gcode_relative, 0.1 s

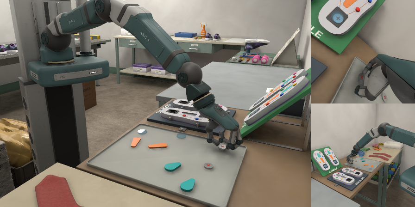R 768 214 9, 0 0 -100, 96 27 0, 9, tips 17 29 107, 18 63 108, 7 44 69. Camera 1171 -352 388, -74 58 -34, 62 79 0

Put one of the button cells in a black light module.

G91 G1 X-2.1 Y0.6 Z12.0 A0.0 B0.0 C0.0 S6.1
